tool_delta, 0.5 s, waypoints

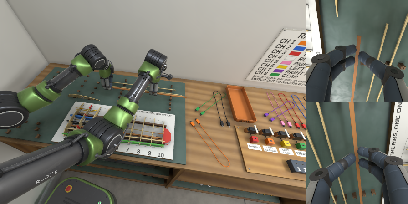R 26 562 512, -3 99 -12, -13 -12 -98, 2, tips 0 -10 145, 12 9 147, -12 9 147. L -222 562 547, -2 100 -5, 14 5 99, 2, tips 0 10 146, 12 -9 147, -12 -9 147. Base. Camera 650, 3 79 62, 100 -4 0

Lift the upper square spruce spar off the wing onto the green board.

R509476535501501501498t500504498i500497499m500495498 L492521538499499500498t500494497i500505498m500504498 B500500500
